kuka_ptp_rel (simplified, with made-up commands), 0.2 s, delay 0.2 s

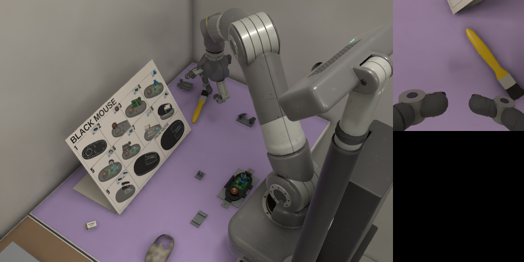R joints 8 26 -27 104 -3 63 -38, 516 -258 115, -1 1 -100, 94 -35 -1, 22, tips 0 -24 158, 30 125 156, 0 22 160, -30 125 157. Torso joints 676. Base. Camera -174 707 1220, 42 -53 -74, -78 -62 0

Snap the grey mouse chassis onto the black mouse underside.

PTP_REL {A1 3.08, A2 2.53, A3 3.85, A4 -4.45, A5 -1.68, A6 1.16, A7 -12.80}
GRIP(22.6)
